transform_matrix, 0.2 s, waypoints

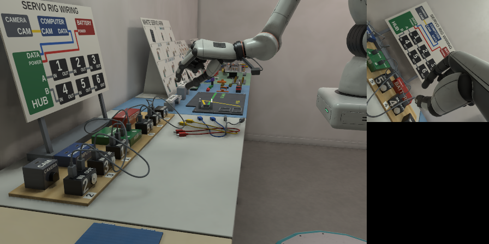R 650 90 178, 66 -18 -73, 73 40 56, 4, tips 30 45 177, 30 88 178, 8 53 98, -14 52 85, -30 52 79. Base. Camera 407 1161 344, 22 -94 -28, -97 -23 1
matrix: -0.191 0.726 0.661 0.650 0.900 0.398 -0.177 0.090 -0.392 0.561 -0.729 0.178; gripper: 0.004; thumb: 0.030 0.045 0.177; index: 0.030 0.088 0.178; middle: 0.008 0.053 0.098; ring: -0.014 0.052 0.085; little: -0.030 0.052 0.079
base: 0.000 0.000 0.000

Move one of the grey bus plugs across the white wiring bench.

matrix: -0.063 0.787 0.614 0.644 0.895 0.317 -0.314 0.066 -0.442 0.530 -0.724 0.171; thumb: 0.031 0.045 0.177; ring: -0.014 0.051 0.086; little: -0.029 0.052 0.079
